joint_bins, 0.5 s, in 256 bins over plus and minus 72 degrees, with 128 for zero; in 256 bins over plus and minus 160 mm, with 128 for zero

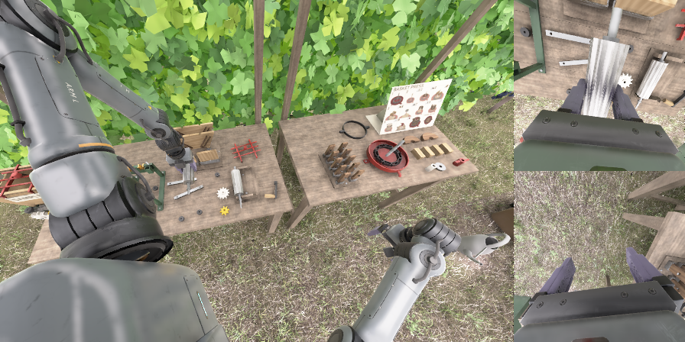R joints 39 -7 -9 63 2 -102 9, 627 -133 224, 0 0 -100, 0 100 0, 94. L joints -2 119 -68 121 -17 0 -10, 146 570 213, 0 0 -100, 93 -35 0, 49. Torso joints 637. Base. Head 57 60. Camera 196 56 903, 27 42 -87, 84 -54 0

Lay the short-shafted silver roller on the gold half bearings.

128 128 128 128 128 128 128 255 129 130 89 116 161 140 109 106 128 128 128 128 128 128
